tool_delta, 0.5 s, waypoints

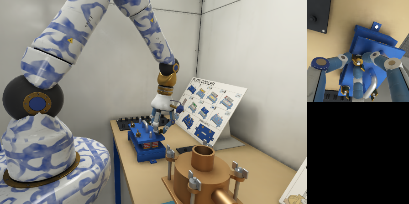R 28 282 654, -12 99 -1, -98 -12 -14, 20, tips 0 -19 147, 16 9 147, -15 9 147. Base. Camera 1232, 1 25 97, 100 -2 0

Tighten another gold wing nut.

R500500500500500607480t500513494i484491491m516491491 B500500499
